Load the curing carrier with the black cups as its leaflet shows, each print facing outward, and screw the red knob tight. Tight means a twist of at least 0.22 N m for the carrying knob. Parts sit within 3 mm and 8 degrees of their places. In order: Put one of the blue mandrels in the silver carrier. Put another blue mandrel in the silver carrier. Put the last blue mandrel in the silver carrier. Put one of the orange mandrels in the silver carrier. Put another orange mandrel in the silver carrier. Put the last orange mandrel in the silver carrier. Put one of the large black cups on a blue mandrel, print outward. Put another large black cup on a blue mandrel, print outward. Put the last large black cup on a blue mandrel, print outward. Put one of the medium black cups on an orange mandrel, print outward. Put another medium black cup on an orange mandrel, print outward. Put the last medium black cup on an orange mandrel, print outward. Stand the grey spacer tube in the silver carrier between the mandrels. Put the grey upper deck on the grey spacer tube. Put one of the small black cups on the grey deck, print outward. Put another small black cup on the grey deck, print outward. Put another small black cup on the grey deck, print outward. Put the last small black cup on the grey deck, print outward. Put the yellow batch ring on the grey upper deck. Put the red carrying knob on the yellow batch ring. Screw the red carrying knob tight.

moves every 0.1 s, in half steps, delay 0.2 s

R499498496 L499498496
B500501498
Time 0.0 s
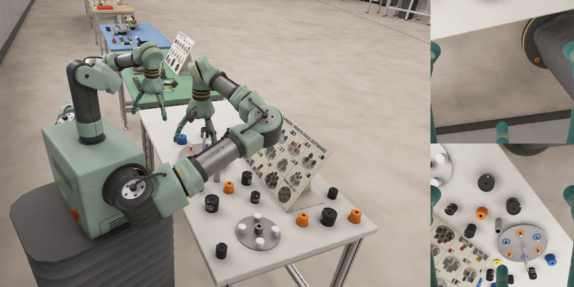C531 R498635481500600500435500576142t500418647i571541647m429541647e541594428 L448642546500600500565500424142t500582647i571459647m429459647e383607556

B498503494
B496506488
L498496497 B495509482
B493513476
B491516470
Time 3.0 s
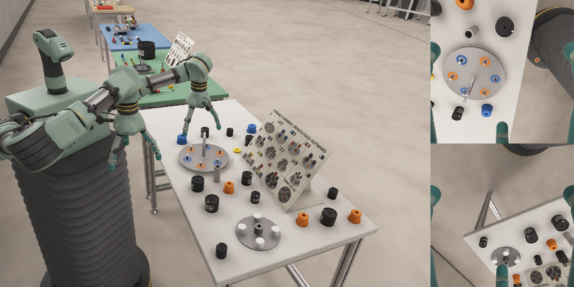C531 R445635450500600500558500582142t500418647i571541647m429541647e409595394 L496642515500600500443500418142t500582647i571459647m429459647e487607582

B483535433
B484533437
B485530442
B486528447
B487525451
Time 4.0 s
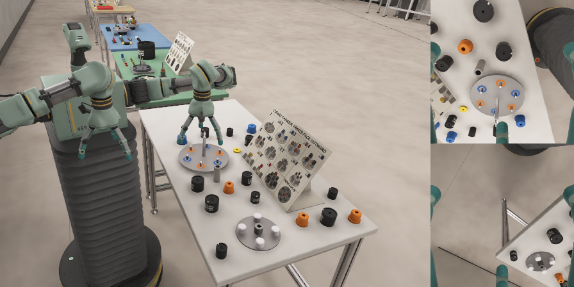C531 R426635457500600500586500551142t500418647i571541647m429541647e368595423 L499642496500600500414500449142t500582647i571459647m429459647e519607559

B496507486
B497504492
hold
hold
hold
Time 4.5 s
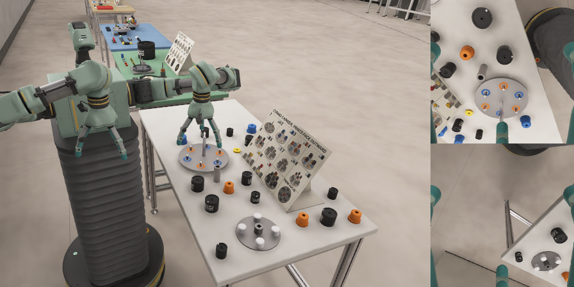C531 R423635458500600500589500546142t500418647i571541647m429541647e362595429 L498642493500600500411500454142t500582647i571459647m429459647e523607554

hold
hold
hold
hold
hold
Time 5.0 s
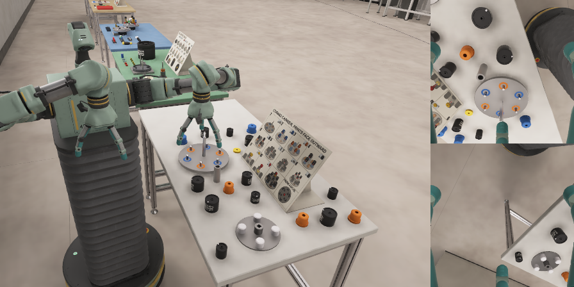C531 R423635459500600500589500546142t500418647i571541647m429541647e363594429 L498642493500600500411500454142t500582647i571459647m429459647e523607554

L500502517t500493500i494503500m506503500
L505510538t500488500i489506500m511506500
L513522571500496500500t500489500i490506500m510506500
L520532598500490500500t500491500i491506500m509506500
L528540624500482500500t500494500i491506500m509506500
L533544638500476500500t500495500i490506500m510506500
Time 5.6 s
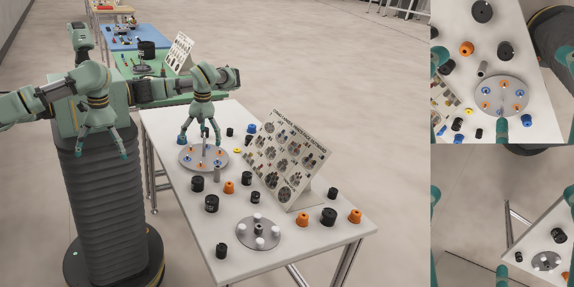C531 R423635458500600500589500546142t500418647i571541647m429541647e363594429 L499644499500600500412500453126t500571647i561464647m439464647e524609561

L539548643500468500500t500495500i490505500m510505500
L542550641502460499500t500493500i490505500m510505500
L547550641502454499500t500492500i490505500m510505500
L551550637502450499500t500492500i490506500m510506500
L558550635500450500500t500492500i490506500m510506500e422544632
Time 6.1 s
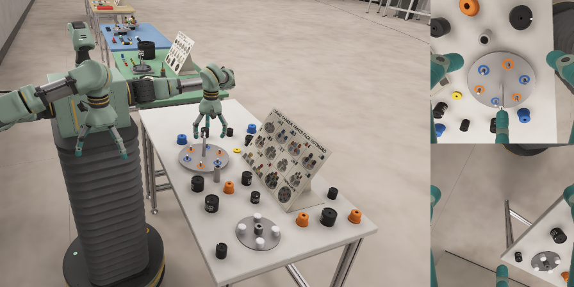C531 R423635459500600500589500546142t500418647i571541647m429541647e363595429 L508655528500600499423499437099t500562647i548472647m452472647e520621593

L560550636502450499500t500492500i496503500m504503500e413522624
L566550634502450499500t500491500i496503500m504503500e412504608
L571548633502448499500t500490500i497502500m503502500
L576548627502448499500t500498499i495503499m505503499
L580550625502450499500t500487497i481511494m519511494
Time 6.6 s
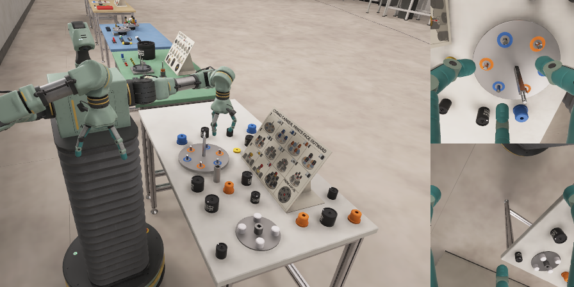C531 R423635459500600500589500546142t500418647i571541647m429541647e363595429 L521667559499600500452499412074t500549647i537479647m463479647e502630623

L584550622502450499500t500497500i498501500m502501500e458520534
L588550619501450497500t500486498i487507496m513507496e475524517
L593550616501452497500t500501501i509495502m491495502e492520506
L596550614502454499500e507516493
L600550608502458499500e522516480
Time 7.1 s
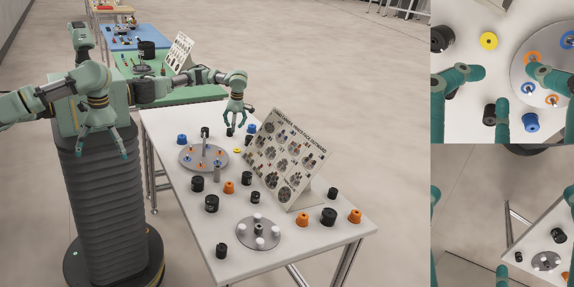C531 R423635459500600500589500546142t500418647i571541647m429541647e363595429 L539678587499600500490500401050t500538646i527485645m473485645e489633634

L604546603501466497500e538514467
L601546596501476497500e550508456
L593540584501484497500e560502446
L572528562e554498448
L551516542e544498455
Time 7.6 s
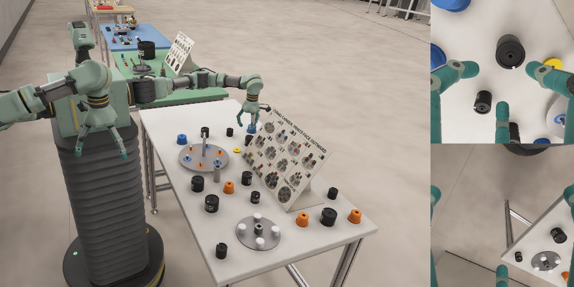C531 R424635459500600500589500546142t500418647i571541647m429541647e362595429 L561690611499600499520500402061t500539646i534481646m466481646e494636630

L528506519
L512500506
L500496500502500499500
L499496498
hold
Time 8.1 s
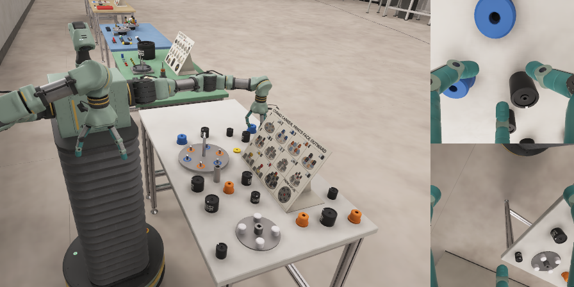C531 R423635459500600500589500546142t500418647i571541647m429541647e362595429 L572695621500600500523500403062t500539646i534481646m466481646e502635622

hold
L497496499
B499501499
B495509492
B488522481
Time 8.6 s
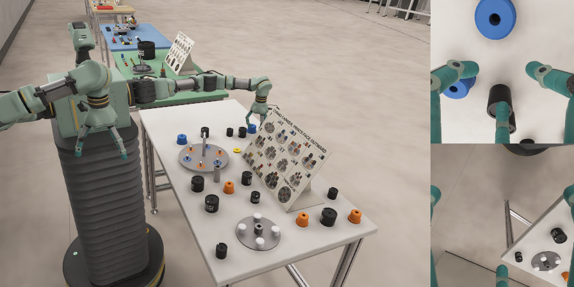C531 R423635459500600500589500546142t500418647i571541647m429541647e362595429 L573695621500600500523500403062t500539646i534481646m466481646e502635622

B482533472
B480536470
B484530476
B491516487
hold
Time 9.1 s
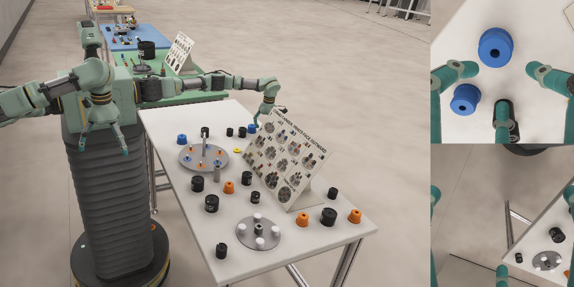C531 R425635468500600500592500539142t500418647i571541647m429541647e362594442 L585695618500600500516500401062t500539646i534481646m466481646e515635624

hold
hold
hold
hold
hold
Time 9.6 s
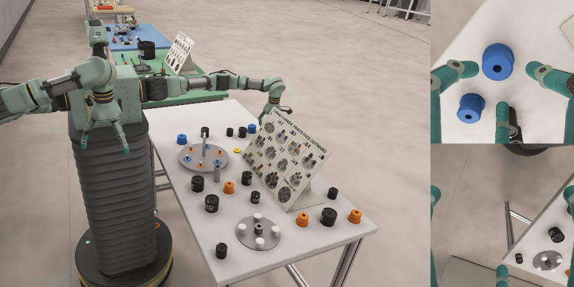C531 R424635468501600501593499537142t500418647i571541647m429541647e360595446 L588693616500600501514501401062t500539646i534481646m466481646e519635626

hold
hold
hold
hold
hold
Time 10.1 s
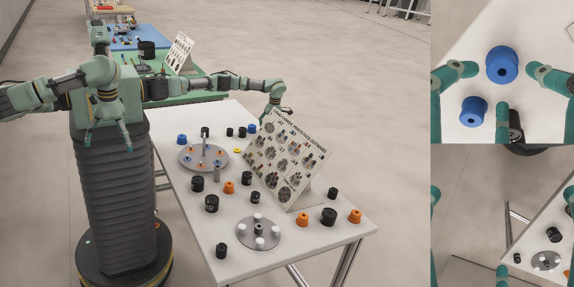C531 R426635471500600500593500537142t500418647i571541647m429541647e362595446 L590695618500600500514500401062t500539646i534481646m466481646e519635625

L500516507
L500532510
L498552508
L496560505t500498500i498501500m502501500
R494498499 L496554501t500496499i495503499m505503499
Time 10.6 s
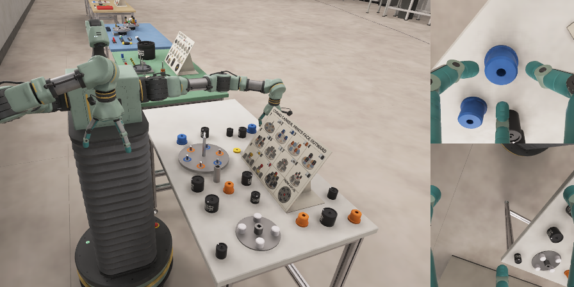C531 R426635470500600500593500537142t500418647i571541647m429541647e362595446 L590697618500600500514500401062t500539646i534481646m466481646e519636625

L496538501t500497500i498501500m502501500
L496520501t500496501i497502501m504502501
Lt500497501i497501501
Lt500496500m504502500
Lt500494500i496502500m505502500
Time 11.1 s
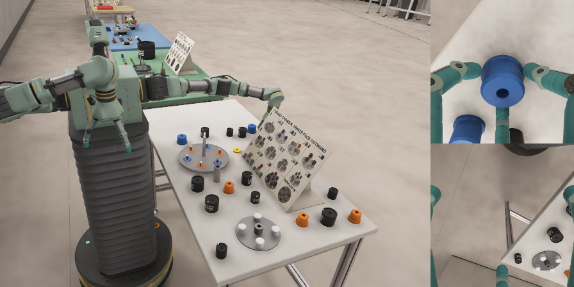C531 R426635470500600500593500537142t500418647i571541647m429541647e362595446 L590708618500600500514500401055t500535646i531482646m469483646e520640624

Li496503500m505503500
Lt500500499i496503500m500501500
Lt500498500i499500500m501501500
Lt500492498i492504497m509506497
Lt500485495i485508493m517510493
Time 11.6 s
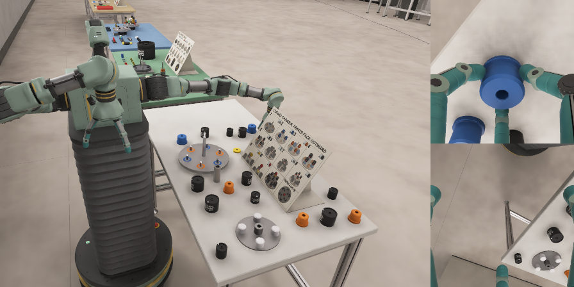C531 R425635470500600500593500537142t500418647i571541647m429541647e362595446 L590709618500600500514500401046t500531647i526485647m473484647e520641624

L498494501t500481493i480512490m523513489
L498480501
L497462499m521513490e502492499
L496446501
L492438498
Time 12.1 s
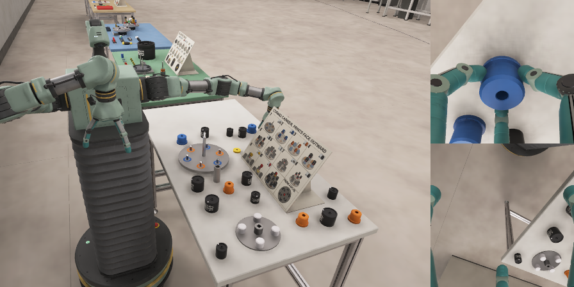C531 R426635470500600500593500537142t500418647i571541647m429541647e362595446 L590707618500600500514500401042t500529646i525486646m475484646e520640624

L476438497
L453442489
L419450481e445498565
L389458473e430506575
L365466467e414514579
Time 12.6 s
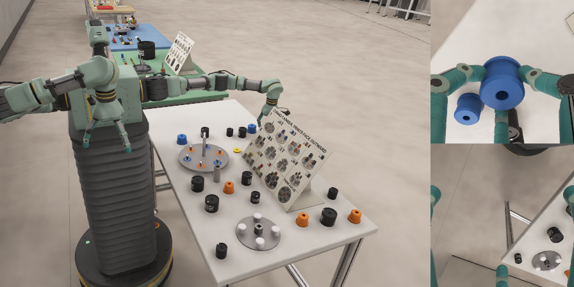C531 R426635470500600500593500537142t500418647i571541647m429541647e362595446 L585695617500600500514500401042t500529646i525486646m475484646e516636629

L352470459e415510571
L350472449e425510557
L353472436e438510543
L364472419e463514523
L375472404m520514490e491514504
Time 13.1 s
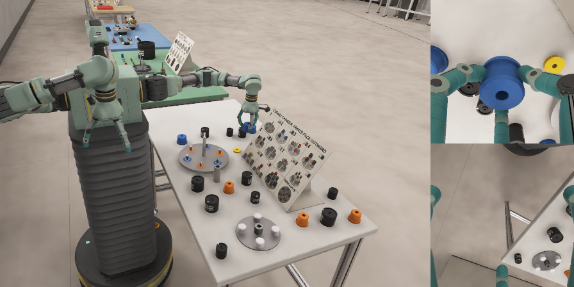C531 R425635470500600500593500537142t500418647i571541647m429541647e362595446 L556688608501600501514501401042t500529646i525486646m475484646e498638645

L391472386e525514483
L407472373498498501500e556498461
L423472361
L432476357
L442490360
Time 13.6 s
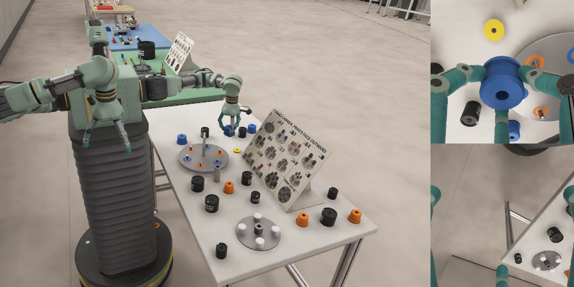C531 R425635470500600500593500537142t500418647i571541647m429541647e362595446 L531683584501600501514501401042t500529646i525486646m474484646e497640646

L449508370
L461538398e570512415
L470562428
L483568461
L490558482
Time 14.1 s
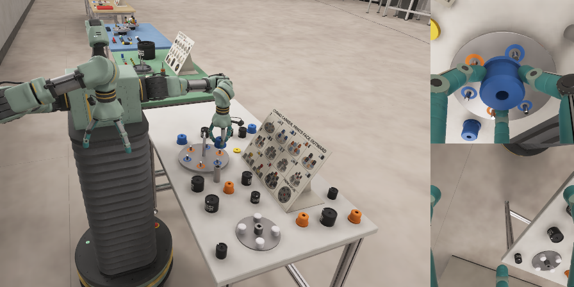C531 R426635470500600500593500537142t500418647i571541647m429541647e362595446 L520685557501600501515501401042t500529646i525486646m474484646e518639626

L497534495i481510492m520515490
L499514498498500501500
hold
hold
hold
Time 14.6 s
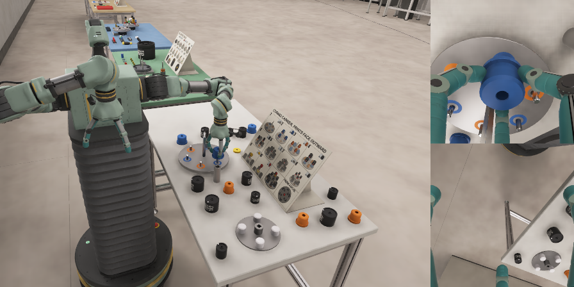C531 R426635470500600500593500537142t500418647i571541647m429541647e362594446 L519695553500600500515500401042t500529646i525485646m474485646e520641623

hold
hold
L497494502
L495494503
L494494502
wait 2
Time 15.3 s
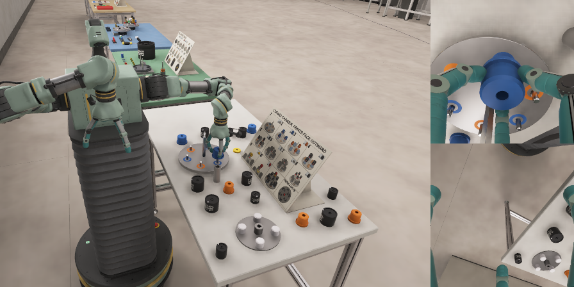C531 R426635470500600500593500537142t500418647i571541647m429541647e362595446 L519695553500600500515500401042t500529646i524485646m474485646e520641623

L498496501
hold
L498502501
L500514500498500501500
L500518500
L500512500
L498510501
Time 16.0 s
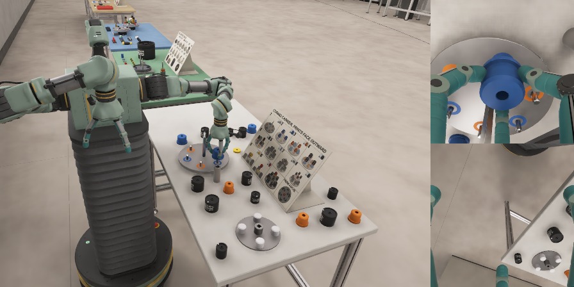C531 R426635470500600500593500537142t500418647i571541647m429541647e362595446 L519696553500600500515500401042t500529646i524485646m474485646e520642623

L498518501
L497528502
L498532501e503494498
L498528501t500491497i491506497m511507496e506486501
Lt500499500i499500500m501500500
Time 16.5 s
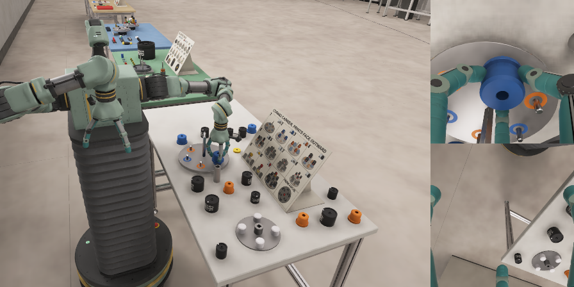C531 R425635470500600500593500537142t500418647i571541647m429541647e362595446 L519701553499600500515500401042t500529646i524485646m474485646e520642623

Lt500501500i501499500m499499500
Lt500503500i502499500m498499500
L497498502t500504500i503499500m497499500
Lt500506500i505498500m496498500
hold
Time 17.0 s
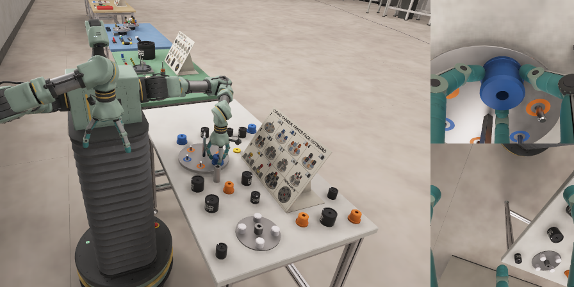C531 R425635470500600500593500537142t500418647i571541647m429541647e362595446 L519704553499600499515500401048t500531647i526484646m472483647e520641623

hold
hold
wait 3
L497480499
L498460501t500502500i503499501m498499500
L497434502
